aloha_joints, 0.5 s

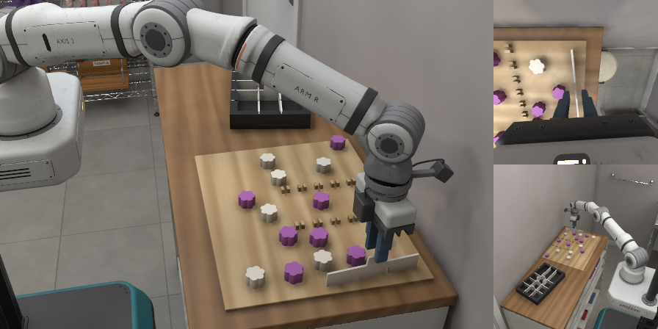R joints 37 71 40 0 69 -41, 661 -449 73, 0 0 -100, 8 -100 0, 22. Torso joints 544. Base. Camera 325 -1080 723, 15 80 -57, 98 -19 -1
[0.642, 1.233, 0.698, -0.001, 1.209, -0.721, 0.20, 0.544, 0.000, 0.000, 0.000]

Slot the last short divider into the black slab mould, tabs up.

[0.641, 1.267, 0.698, -0.001, 1.174, -0.720, 0.20, 0.544, 0.000, 0.000, 0.000]
